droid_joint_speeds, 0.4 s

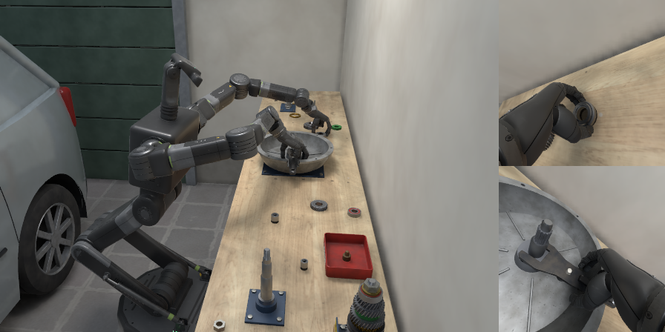R joints 111 -12 -93 77 -115 81 -96, 496 206 65, 1 1 -100, 99 16 1, 57, tips 15 11 124, 24 83 125, 6 83 126, -10 41 61, -22 40 56. L joints -46 113 39 67 89 -46 34, 569 629 19, 0 1 -100, -85 -53 0, 49, tips 15 -16 124, 24 -80 125, 6 -80 125, -10 -40 61, -21 -40 55. Torso joints 184. Base. Camera 713 -1413 845, -22 87 -44, 97 24 -1

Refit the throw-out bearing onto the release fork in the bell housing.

[0.08, 0.00, 0.07, -0.03, 0.07, 0.05, -0.06, 0.42, 0.000, 0.003, 0.000, 0.000, 0.000, 0.000, 0.003, -0.001, 0.000, 0.000, -0.001, 0.006, 0.001, 0.001, 0.006, 0.12, 0.01, 0.01, -0.01, 0.02, -0.13, -0.06, 0.64, 0.000, 0.000, 0.000, 0.000, 0.000, 0.000, 0.000, 0.000, 0.000, 0.000, 0.000, -0.007, -0.001, 0.000, -0.005, 0.000, 0.000, 0.000, 0.000]
